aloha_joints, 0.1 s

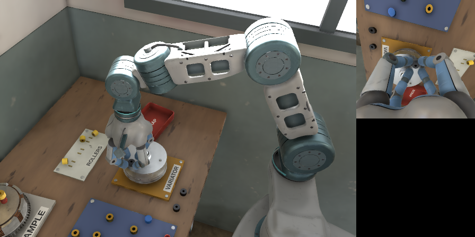R joints 69 -95 23 93 1 65 45, 485 26 93, 0 -1 -100, 95 -32 0, 24, tips 0 -21 157, 21 0 157, 0 21 157, -21 0 157. Torso joints 486. Camera 130 449 764, 34 -64 -69, -86 -52 5
[1.200, -1.665, 0.397, 1.619, 0.011, 1.128, 0.784, 0.15, 0.000, -0.021, 0.157, 0.021, 0.000, 0.157, 0.000, 0.021, 0.157, -0.021, 0.000, 0.157, 0.486]

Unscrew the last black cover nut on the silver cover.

[1.211, -1.674, 0.402, 1.613, 0.008, 1.127, 1.256, 0.15, 0.000, -0.021, 0.157, 0.021, 0.000, 0.157, 0.000, 0.021, 0.157, -0.021, 0.000, 0.157, 0.484]
